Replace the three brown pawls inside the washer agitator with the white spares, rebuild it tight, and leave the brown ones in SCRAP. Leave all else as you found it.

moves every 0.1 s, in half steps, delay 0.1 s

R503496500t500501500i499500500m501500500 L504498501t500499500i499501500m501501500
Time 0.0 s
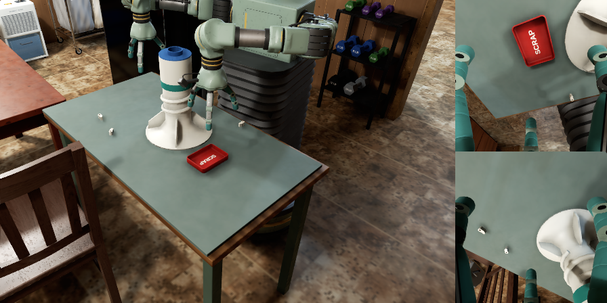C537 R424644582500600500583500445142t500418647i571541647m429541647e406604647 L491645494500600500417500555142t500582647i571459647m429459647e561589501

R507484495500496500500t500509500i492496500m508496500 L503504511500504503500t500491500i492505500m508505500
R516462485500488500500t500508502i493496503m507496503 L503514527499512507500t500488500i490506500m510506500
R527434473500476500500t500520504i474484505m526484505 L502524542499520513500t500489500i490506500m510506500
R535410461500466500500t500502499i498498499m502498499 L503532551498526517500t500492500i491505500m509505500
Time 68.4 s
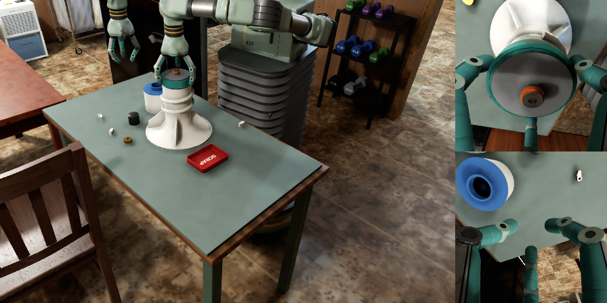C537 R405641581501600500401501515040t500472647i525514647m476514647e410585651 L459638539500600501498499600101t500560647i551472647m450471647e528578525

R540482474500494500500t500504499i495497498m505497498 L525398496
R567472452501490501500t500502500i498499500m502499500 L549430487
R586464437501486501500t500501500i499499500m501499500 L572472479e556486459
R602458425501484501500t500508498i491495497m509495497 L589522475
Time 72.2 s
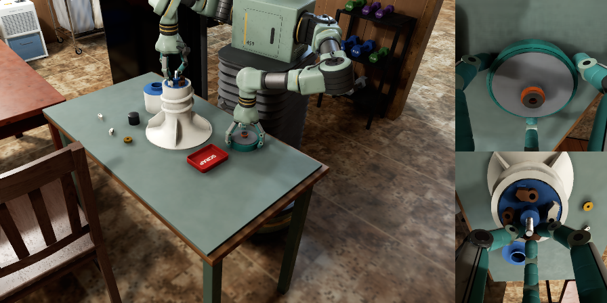C537 R454640544500600500403500477017t500484647i514509647m486508647e421578606 L519691523500600500498500600109t500564647i554470647m446470647e581611495

hold
R501500501t500505500i498497500m504498500 Li501499499
Ri497497500m504497500
Rt500503500m505497500 Lt500500499
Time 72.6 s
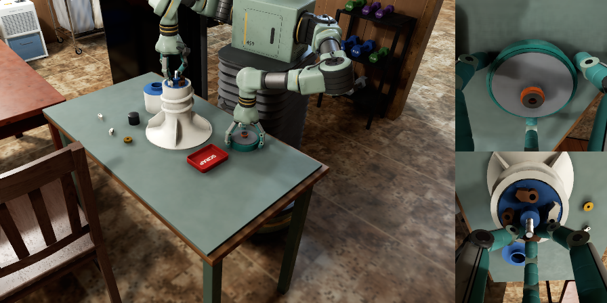C537 R454640544500600500403500478014t500485647i512508646m486508647e421578606 L519691523500600500498500600114t500566647i556468647m443468647e581611495

Rt500503498i498498498m503498498 Li500499500
L499496501
Rm503498497 L500482503m500499499
L500468503
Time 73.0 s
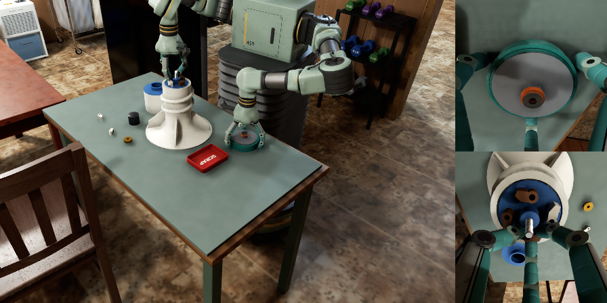C537 R454640544500600500403500478013t500486647i512508646m487508647e421578606 L519691523500600501498499600115t500566646i557467647m443468647e581611495

L500454503
L501448501t500495500i496502500m503502500
L501444501t500487500i490506500m511506500
R500496503 L501444501i490506500m511506500
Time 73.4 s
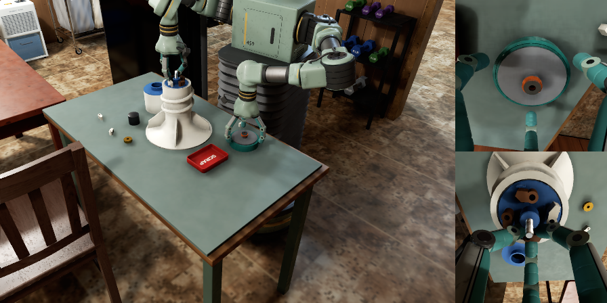C537 R454640544500600500403500478013t500486647i512508646m487508646e421579606 L519684523500600500498500600111t500563646i555468647m445468646e581607495

R500486503 L502444507500492500500i490506500m511506500
R501472501 L501448514500484500500t500496500i490506500m511506500
R501450501 L500456527500476500500t500497500i490506500m511506500
R501430501 L501464538499470499500t500495500i490506500m511506500
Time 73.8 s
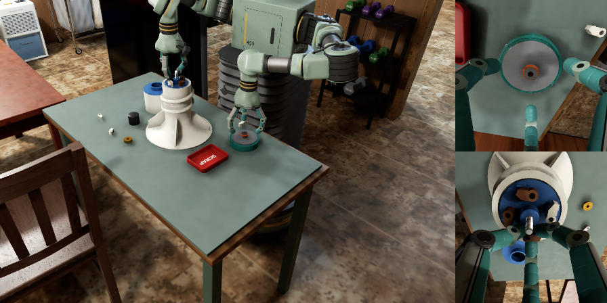C537 R454638544500600500403500478013t500486647i512507646m487508646e422578606 L519675524499600500492499600084t500552646i542476647m458476646e582602495

R505412494500506500500 L501476547499466499500t500493500i490506500m510506500
R513408485500514500500 L502486552500462500500t500488500i490506500m510506500
R528436460500524500500 L503494554500460500500t500488500i489506500m510506500
R539478438500530500500 L502498555500458500500t500488500i489506500m510506500
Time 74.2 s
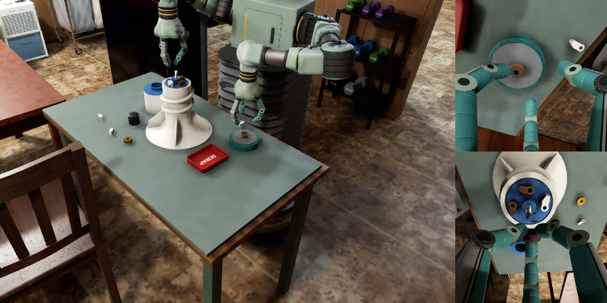C537 R455625542500600500402500482013t500486647i512507646m487508646e425571607 L519672531500600500473500596059t500543646i531482647m470483646e579600495

R548528422500538500500 L503502554500458500500t500488500i489506500m510506500
R549560418500544500500 L502504555501456499500t500488500i495503500m504503500
R547578421500548500500i497500499 L503508554500456500500t500488500i495503500m504502500
R545582425500550500500 L502510555500458500500t500498500i496503499m504502499
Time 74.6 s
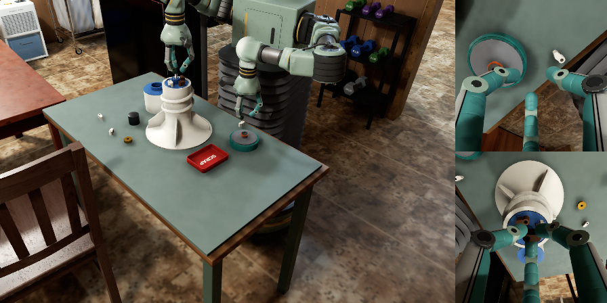C537 R462629530500600501400500503013t500486647i512507646m487508646e432571595 L519672540500600500451500587034t500528646i521488647m479488647e573603496

R544580430499550501500 L503514554500460500500t500500499i495503499m505503499
R543580431499550501500 L503520551500462500500t500499500i499501500m501501500
R542578433497550500500 L503528545500464500500t500496499i498501499m501501499
R542580433497550500500 L502536537500468500500
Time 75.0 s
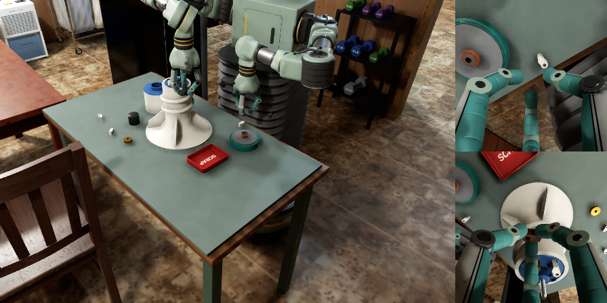C537 R469643518500600501405499531013t500486647i512508646m487508646e439580583 L519675548500600500432500574027t500525646i517490646m483490646e567608497

R543580431497550500500 L501542525500476500500t500500501i501499500m499499500
R544582430500550500500 L501542514500484500500t500500501i499500500m502501500
R544588427500550500500 L502530507t500499501i502499501m498499501
R544594427500550500500 L500516503500496500500t500498499i499501499m502501499
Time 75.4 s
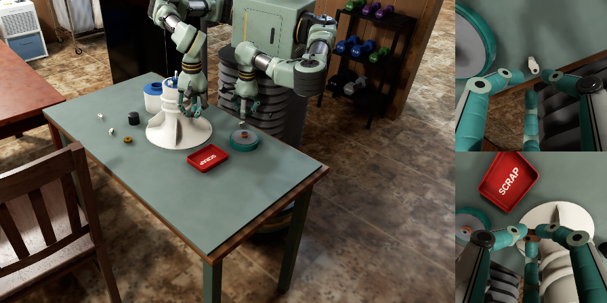C537 R477658504500600501420500560013t500486647i512508646m487508646e450593569 L520683552501600500423500563025t500523647i517490646m483490646e562616498

R542602433499548501500 Lt500499500i502499501m498499501
R535606443499542501500
R525596463499530501500
R514576481497518500500
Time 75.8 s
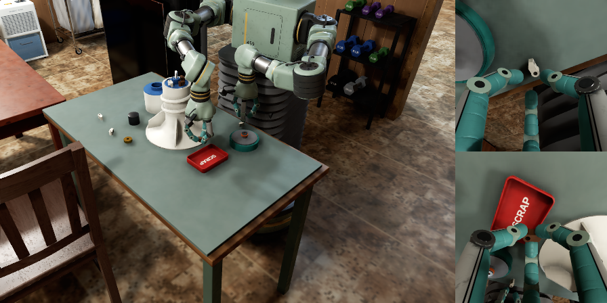C537 R483674495500600501436499577013t500486647i512508646m487508646e461603562 L520683552500600500422500563026t500522647i518490647m482490646e562617498

R504546496497510500500
L500498503
hold
hold
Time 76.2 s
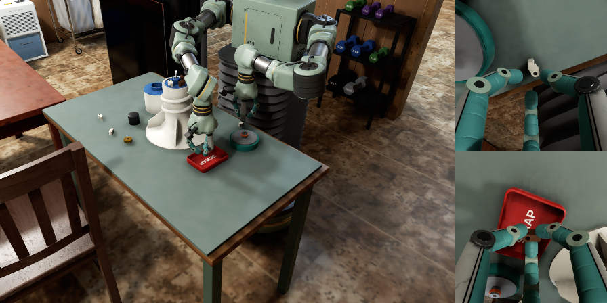C537 R484682493500600501441500581013t500486647i512508646m487508646e465611560 L520683552500600500422500563027t500522647i518490647m482490647e562617498

hold
hold
hold
R499496504 L497498503
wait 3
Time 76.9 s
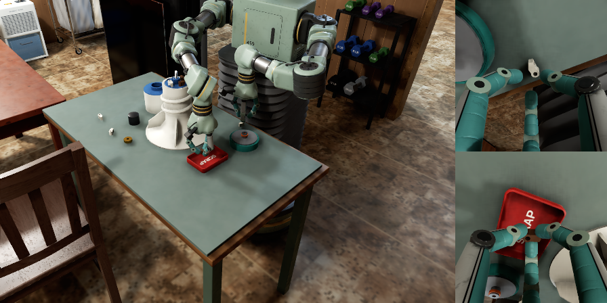C537 R484682493500600500441500580013t500486647i512508646m487508646e465611560 L519683552500600500422500563027t500522647i518490647m482490647e562617498

hold
L499514504
L496530504
L496540504
L497538503
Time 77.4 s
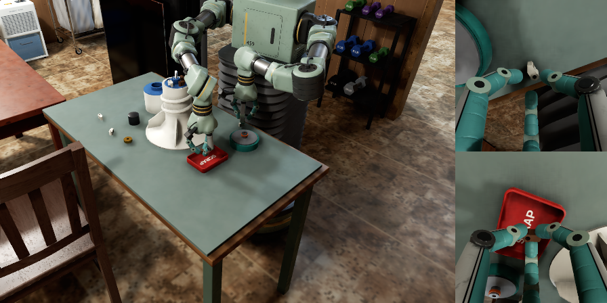C537 R484682493500600500441500580013t500486647i512508646m487508646e465611560 L519686552501600500422500563027t500522647i518490647m482490647e562618498

L500524503
L500512503
hold
Lt500496500i496502500m504502500
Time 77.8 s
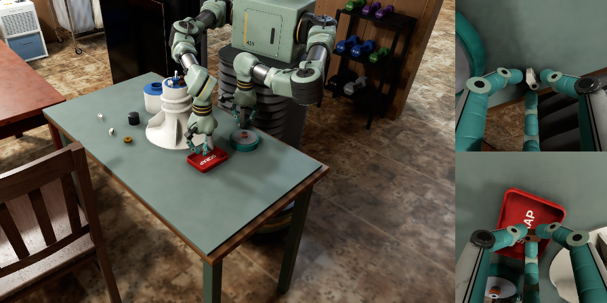C537 R484682493500600500441500580013t500486647i512508646m487508646e465611560 L519691552501600500422500563027t500522647i518490647m482490647e562622499

Lt500495500i495503500
Lt500495500m504502500
Lt500495500i495503500m505503500
Lt500495500i495503500
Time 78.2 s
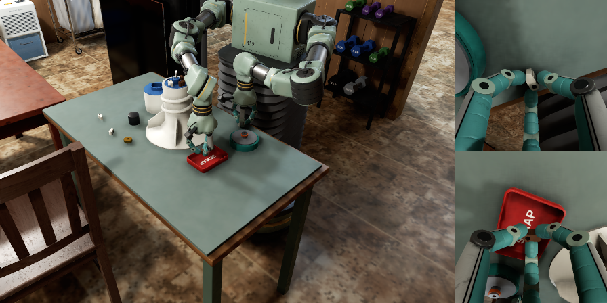C537 R484682493500600500441500580013t500486647i512508646m487508646e465611560 L519691552500600500422500563017t500517647i514492647m485491647e562622499

L500498503t500495500i495503500m505503500
Lt500498499i497502498m503502498
Lt500498498i496502497m504502497
L500496503
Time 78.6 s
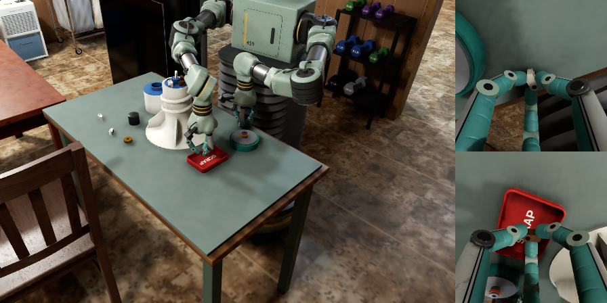C537 R484682493500600500441500580013t500486647i512508646m487508646e465611560 L519691552500600500422500563013t500515647i512493648m487493647e562622499

L500486503i497502498m502502498
L500474503m501502500
L500476503
L500484503
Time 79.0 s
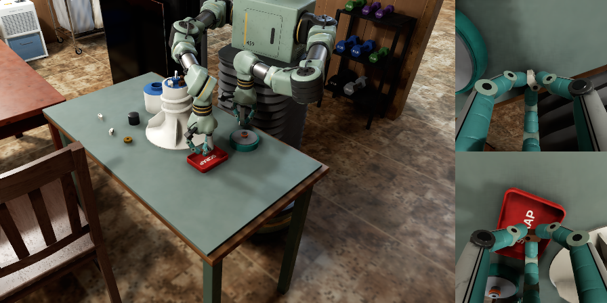C537 R484682493500600500441500580013t500486647i512508646m487508646e465611560 L519689552500600500422500563013t500515647i511493647m488493646e562621499

hold
hold
Li499503499m502502498
hold
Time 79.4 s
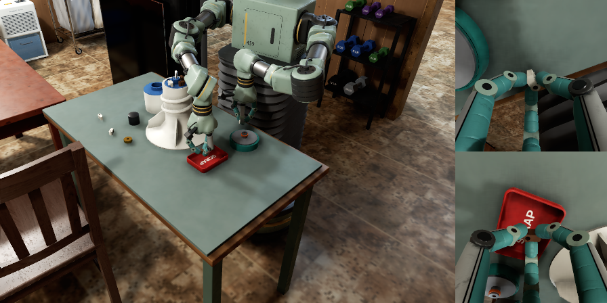C537 R484682493500600500441500580013t500486647i512508646m487508646e465611560 L519688552500600500422500563013t500515647i511493647m487493647e562620498

R502504507
R505518510
R505532510
R503540508
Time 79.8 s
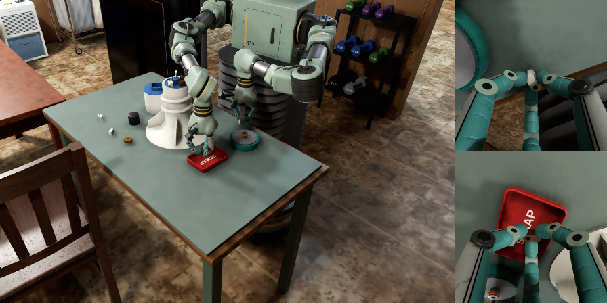C537 R484683493500600500441500580013t500486647i512508646m487508646e464612560 L519688552500600500422500563013t500516647i512494647m488493646e562620498

R502534507t500501500i498499500m502499500
R502522504t500501500i499500500m501500500
Rt500498500i501501500m499501500
Rt500497500i503502500m498501500
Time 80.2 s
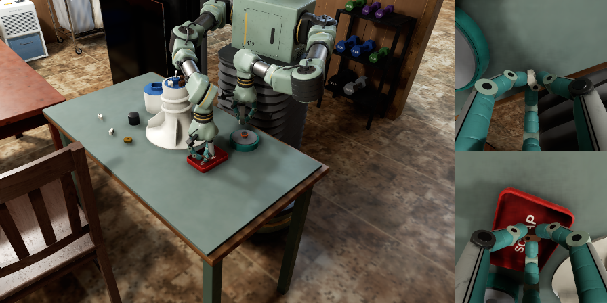C537 R484689494500600500441500580014t500486647i512508646m487509647e464615560 L519688552500600500422500563013t500516647i512494647m488493646e562620498

Rt500495500i504502500m496502500
Ri504502500m496502500 Lm501502500
Rt500497500m498501500
hold
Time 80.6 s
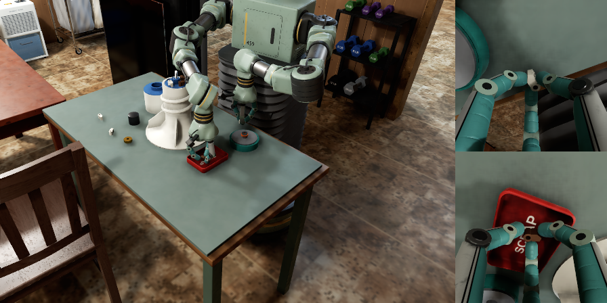C537 R485689494500600500441500580023t500481647i516510646m483510647e465616560 L519688552500600500422500563013t500516647i512494647m488493646e562620498

Rm499500500
hold
R499486504t500499500i502500501
R499466504
R491442508499502501500t500499500 L499486501
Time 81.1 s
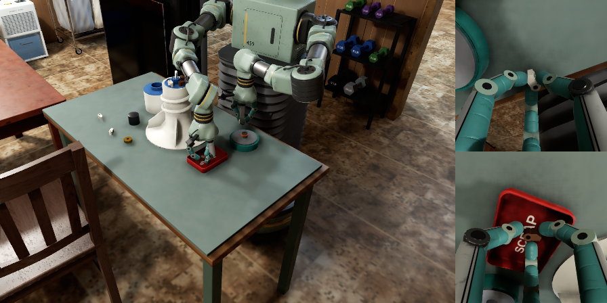C537 R485689494500600500441500580025t500480647i517510647m482511647e465615560 L519688552500600500422500563013t500516647i512494647m488493647e562620498

R478424513499508501500i501500500 L496468502
R450426525500518500500 L483442501499502501500
R417440539500528500500 L464416498
R387460552499536499500 L442400496500502500500
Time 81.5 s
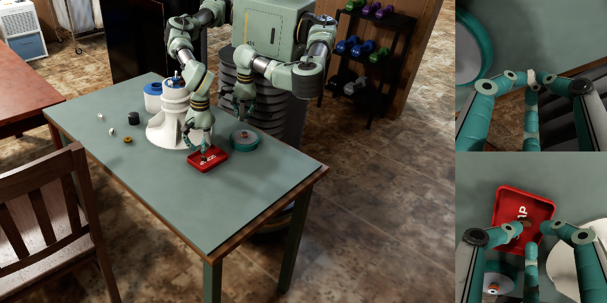C537 R480678496499600500445500584026t500479647i519510647m482511647e460608562 L518682552500600500423500563013t500516647i512494647m488493647e561617498

R370478558499542499500e399494562 L423390493503504500500
R366486560500546500500 L410388492
R369492560501548499500 L406388491501504501500
R373494558500550500500 L403390491500504500500
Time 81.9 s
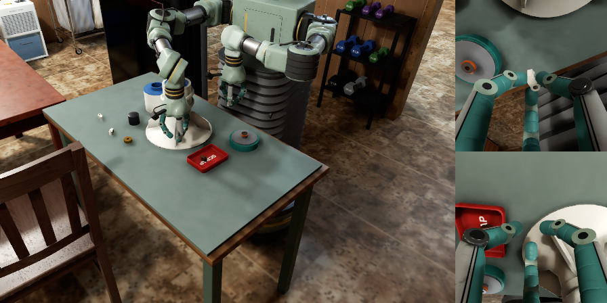C537 R459674504500600499467500594026t500479647i519510647m482511647e444605571 L505665550500600501424500565013t500516647i512494647m488493647e556604500

R374494557500550500500 L403390491500504500500
R377496557500550500500 L402392490501504501500
R376494555501550501500 L402392490501504501500
R376494555501550501500 L403392488501504501500
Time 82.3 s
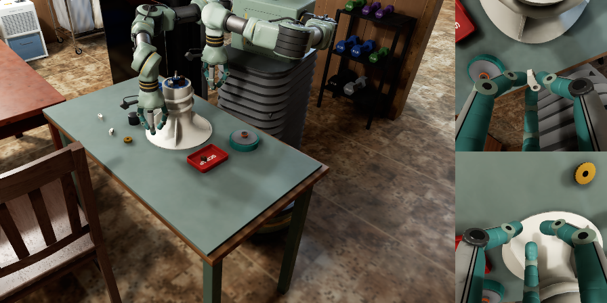C537 R438674513500600499494501600026t500479647i519510647m482511647e432605582 L489647548500600501425499566013t500516647i512494647m488493647e547591506

R374494557500550500500 L403392488501506501500e444434560
R371496557500548500500 L403394488e440438567
R369498560500548500500 L400398489501504501500e435442579
R374508557500542500500 L400416489e428454586
